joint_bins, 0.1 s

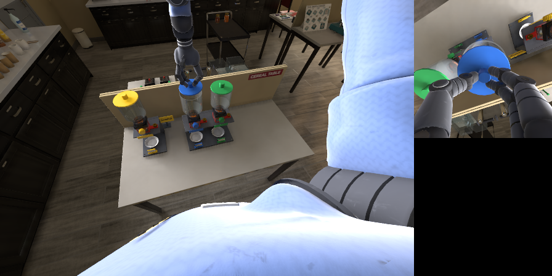R joints 121 25 -120 106 -68 18 106, 764 -105 495, 7 -3 -100, 47 88 0, 15, tips 0 -20 176, 15 20 178, -15 17 178. Torso joints 867. Base. Head -15 56. Camera 127 -23 930, 54 -14 -83, -26 -97 0

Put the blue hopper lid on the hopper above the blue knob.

127 129 129 130 129 127 129 1 128 128 128 128 128 128 128 128 128 128 128 128 128 128 128
